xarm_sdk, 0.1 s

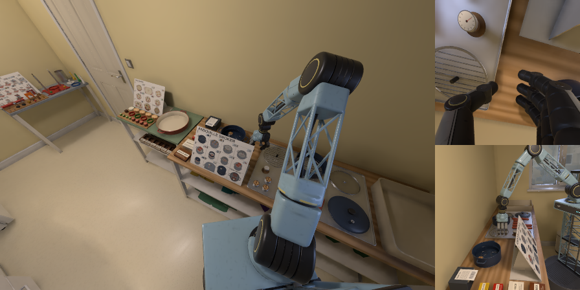R 695 -203 107, 6 -2 -100, 40 91 0, 38, tips 0 -32 176, 30 29 178, 0 30 178, -30 30 178. Base. Camera 19 193 933, 66 -9 -74, -13 -99 0
arm.set_servo_cartesian([695.5, -203.3, 107.0, 179.9, 3.7, 156.2])
arm.set_gripper_position(213)
arm.move_thumb(0.0, -31.8, 175.8)
arm.move_index(30.3, 29.3, 178.0)
arm.move_middle(0.0, 29.7, 178.1)
arm.move_ring(-30.3, 30.3, 178.4)
base.move(0.0, 0.0, 0.0)

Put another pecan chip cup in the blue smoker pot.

arm.set_servo_cartesian([639.5, -221.1, 100.0, 180.0, 3.5, 146.1])
arm.set_gripper_position(211)
arm.move_thumb(0.0, -31.6, 175.7)
arm.move_index(30.3, 28.9, 177.9)
arm.move_middle(0.0, 29.5, 178.0)
arm.move_ring(-30.3, 30.0, 178.3)
base.move(0.2, 0.0, 0.0)
